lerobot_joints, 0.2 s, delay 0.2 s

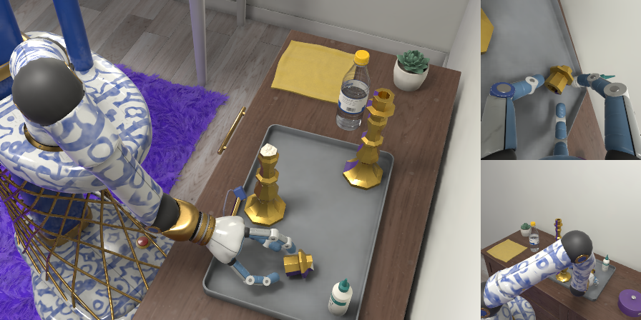R joints 27 51 24 124 137 46 -132, 619 94 853, 74 52 -44, 68 -55 48, 60, tips 0 -38 147, 33 19 147, -33 19 146. Torso joints 520. Base. Camera 939 -371 1835, -42 47 -77, 74 67 0
{"j1.pos": 27.2, "j2.pos": 50.7, "j3.pos": 23.9, "j4.pos": 123.6, "j5.pos": 137.4, "j6.pos": 46.1, "j7.pos": -132.0, "grip.pos": 42, "thumb_x.pos": 0.0, "thumb_y.pos": -38.1, "thumb_z.pos": 146.5, "index_x.pos": 32.7, "index_y.pos": 18.9, "index_z.pos": 146.9, "middle_x.pos": -32.8, "middle_y.pos": 18.7, "middle_z.pos": 146.1, "t1.pos": 520.3, "forward.pos": 0.0, "left.pos": 0.0, "turn_left.pos": 0.0}

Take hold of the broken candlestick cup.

{"j1.pos": 22.8, "j2.pos": 53.7, "j3.pos": 23.3, "j4.pos": 118.8, "j5.pos": 140.8, "j6.pos": 44.7, "j7.pos": -132.9, "grip.pos": 42, "thumb_x.pos": 0.0, "thumb_y.pos": -38.1, "thumb_z.pos": 146.5, "index_x.pos": 32.8, "index_y.pos": 19.0, "index_z.pos": 147.0, "middle_x.pos": -33.6, "middle_y.pos": 19.2, "middle_z.pos": 146.0, "t1.pos": 520.3, "forward.pos": 0.1, "left.pos": -0.1, "turn_left.pos": 0.0}
